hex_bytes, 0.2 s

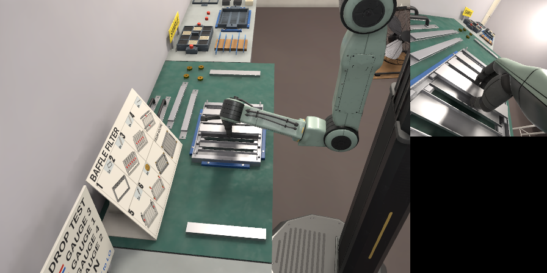R 41 943 1073, 1 99 14, 13 -14 98, 33, tips 20 30 149, 31 82 150, 8 82 150, -13 51 67. Base. Camera 976, -4 67 74, 100 6 0

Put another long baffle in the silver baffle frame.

8037F97EC800800800B6480080080080180E80180080E801800800800800800800
